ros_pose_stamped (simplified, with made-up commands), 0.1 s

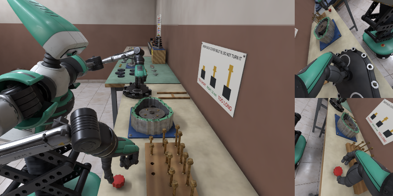R 422 -378 53, 0 -1 -100, 50 86 -1, 46, tips 15 16 125, 24 77 126, 6 77 125, -10 40 66, -21 39 60. L 467 357 55, -3 18 -98, -9 98 18, 0, tips 14 -40 124, 23 -51 124, 6 -53 124, -9 -41 57, -21 -40 52. Base. Camera 485 -762 429, 4 92 -38, 100 -4 1
right_pose: {position: {x: 0.4222, y: -0.3784, z: 0.0534}, orientation: {x: -0.261, y: -0.965, z: 0.004, w: 0.000}}
right_gripper: {position: 0.0459}
right_thumb: {thumb_x: 0.0152, thumb_y: 0.0162, thumb_z: 0.1246}
right_index: {index_x: 0.0237, index_y: 0.0773, index_z: 0.1257}
right_middle: {middle_x: 0.0061, middle_y: 0.0768, middle_z: 0.1255}
right_ring: {ring_x: -0.0098, ring_y: 0.0402, ring_z: 0.0665}
right_little: {little_x: -0.0208, little_y: 0.0390, little_z: 0.0598}
left_pose: {position: {x: 0.4671, y: 0.3573, z: 0.0552}, orientation: {x: 0.046, y: -0.995, z: -0.090, w: 0.010}}
left_gripper: {position: 0.0000}
left_thumb: {thumb_x: 0.0143, thumb_y: -0.0398, thumb_z: 0.1235}
left_index: {index_x: 0.0232, index_y: -0.0511, index_z: 0.1245}
left_middle: {middle_x: 0.0061, middle_y: -0.0530, middle_z: 0.1244}
left_ring: {ring_x: -0.0095, ring_y: -0.0410, ring_z: 0.0571}
left_little: {little_x: -0.0211, little_y: -0.0403, little_z: 0.0519}
base: {forward: 0.0000, left: 0.0000, turn_left: 0.000}

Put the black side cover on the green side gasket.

right_pose: {position: {x: 0.4215, y: -0.3791, z: 0.0536}, orientation: {x: -0.261, y: -0.965, z: 0.003, w: 0.000}}
right_gripper: {position: 0.0457}
right_thumb: {thumb_x: 0.0152, thumb_y: 0.0159, thumb_z: 0.1245}
right_index: {index_x: 0.0244, index_y: 0.0775, index_z: 0.1257}
right_middle: {middle_x: 0.0061, middle_y: 0.0773, middle_z: 0.1255}
right_ring: {ring_x: -0.0099, ring_y: 0.0406, ring_z: 0.0665}
right_little: {little_x: -0.0205, little_y: 0.0390, little_z: 0.0598}
left_pose: {position: {x: 0.4672, y: 0.3560, z: 0.0948}, orientation: {x: 0.046, y: -0.995, z: -0.093, w: 0.010}}
left_thumb: {thumb_x: 0.0233, thumb_y: -0.0858, thumb_z: 0.0916}
left_index: {index_x: 0.0172, index_y: -0.0280, index_z: 0.1105}
left_middle: {middle_x: 0.0041, middle_y: -0.0300, middle_z: 0.1084}
left_ring: {ring_x: -0.0105, ring_y: -0.0420, ring_z: 0.0561}
left_little: {little_x: -0.0211, little_y: -0.0413, little_z: 0.0509}
base: {forward: 0.0002, left: 0.0002, turn_left: 0.000}
